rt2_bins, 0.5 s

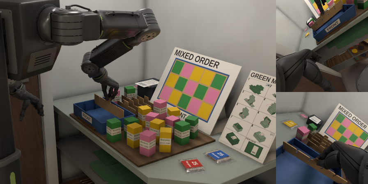R 466 -72 107, 6 13 -99, 88 -47 -1, 0, tips 13 33 105, 20 43 106, 6 44 106, -8 36 47, -18 35 43. L 240 156 53, -8 0 -100, -98 21 8, 81, tips 13 10 103, 18 -89 104, 3 -90 105, -11 -90 102, -24 -88 86. Base. Camera -823 -977 678, 81 48 -33, 51 -86 0

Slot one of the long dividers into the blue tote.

0 128 128 108 128 128 128 255 128 128 128 128 128 128 128 128 128 128 128 128 128 128 128 128 128 128 128 128 128 0 128 128 128 128 128 128 128 128 128 128 128 128 128 128 128 128 128 128
